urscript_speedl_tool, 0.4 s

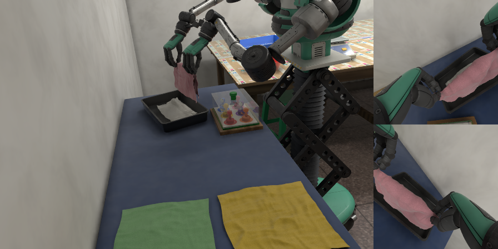R -98 402 1470, 2 100 -5, -84 -1 -54, 0, tips 15 40 124, 21 54 125, 4 54 125, -12 48 122, -28 50 109. L -16 388 1289, -2 100 2, 94 1 35, 1, tips 15 -40 123, 21 -53 125, 4 -59 124, -12 -52 122, -28 -54 109. Base. Camera 608, -5 44 90, 99 11 0

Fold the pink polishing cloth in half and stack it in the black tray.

speedl(in_tool([-0.009, 0.006, 0.097, 0.00, 0.00, 0.00]), a=5) # right
rq_move(255) # right
set_thumb([0.000, 0.000, 0.000]) # right
set_index([0.000, 0.000, 0.000]) # right
set_middle([0.000, 0.000, 0.000]) # right
set_ring([0.000, 0.000, 0.000]) # right
set_little([0.000, 0.000, 0.000]) # right
speedl(in_tool([0.001, -0.005, 0.066, 0.00, 0.00, 0.00]), a=5) # left
rq_move(253) # left
set_thumb([0.000, 0.000, 0.000]) # left
set_index([0.000, 0.000, 0.000]) # left
set_middle([0.000, 0.000, 0.000]) # left
set_ring([0.000, 0.000, 0.000]) # left
set_little([0.000, 0.000, 0.000]) # left
set_base([0.000, 0.000, 0.000])
